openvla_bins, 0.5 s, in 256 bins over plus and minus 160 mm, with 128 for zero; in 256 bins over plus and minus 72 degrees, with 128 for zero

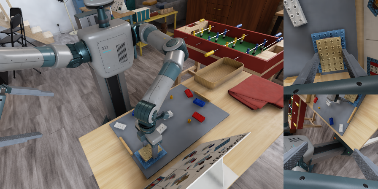R -313 63 505, 42 6 91, -32 94 9, 128. L 39 258 749, 9 75 65, 57 50 -66, 63. Camera 732, -10 -75 -65

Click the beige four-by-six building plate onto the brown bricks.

127 128 128 128 128 128 255 127 127 127 128 128 128 106
